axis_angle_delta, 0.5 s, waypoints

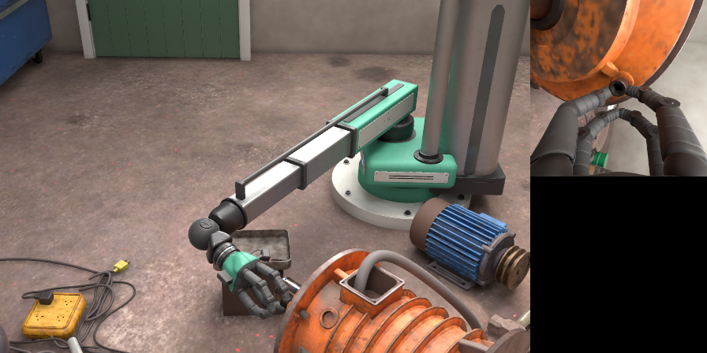R 392 925 284, -70 68 -24, -22 11 97, 14, tips 18 -14 145, 18 16 146, -18 5 143, -18 -5 143. Camera 349 1907 1184, 6 -86 -51, -100 -6 -1

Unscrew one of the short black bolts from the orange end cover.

position: -1.3 -1.1 1.4; rotation: 0.74 -0.63 0.22 64.3; gripper: 0.0; thumb: 0.0 2.2 -1.1; index: 0.0 -3.4 -1.8; middle: 0.0 -2.5 -1.5; ring: 0.0 2.5 -1.5
